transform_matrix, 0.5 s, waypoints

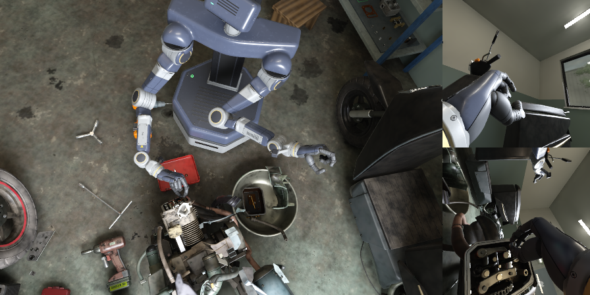R 616 -33 356, 70 58 -43, -34 79 51, 4, tips 15 38 123, 24 57 125, 6 56 124, -10 43 56, -22 42 51. L 453 483 677, 66 75 4, 41 -31 -86, 12, tips 18 -28 106, 17 -66 108, 6 -43 74, -10 -40 66, -22 -39 60. Base. Camera 881 62 1641, -38 1 -92, -24 97 11
right matrix: -0.631 -0.340 0.697 0.616 0.213 0.788 0.577 -0.033 -0.746 0.513 -0.425 0.356; gripper: 0.004; thumb: 0.015 0.038 0.123; index: 0.024 0.057 0.125; middle: 0.006 0.056 0.124; ring: -0.010 0.043 0.056; little: -0.022 0.042 0.051
left matrix: 0.633 0.405 0.659 0.453 -0.581 -0.315 0.751 0.483 0.512 -0.858 0.036 0.677; gripper: 0.012; thumb: 0.018 -0.028 0.106; index: 0.017 -0.066 0.108; middle: 0.006 -0.043 0.074; ring: -0.010 -0.040 0.066; little: -0.022 -0.039 0.060
base: 0.000 0.000 0.000

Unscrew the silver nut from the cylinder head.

right matrix: -0.056 -0.715 0.697 0.617 -0.556 0.602 0.573 -0.032 -0.829 -0.355 -0.432 0.356; gripper: 0.000; thumb: 0.016 0.052 0.118; index: 0.022 0.050 0.123; middle: 0.006 0.050 0.122; ring: -0.010 0.044 0.055; little: -0.021 0.042 0.051
left gripper: 0.013; thumb: 0.018 -0.027 0.106; index: 0.017 -0.067 0.108; middle: 0.006 -0.044 0.073
base: 0.000 0.000 -0.001
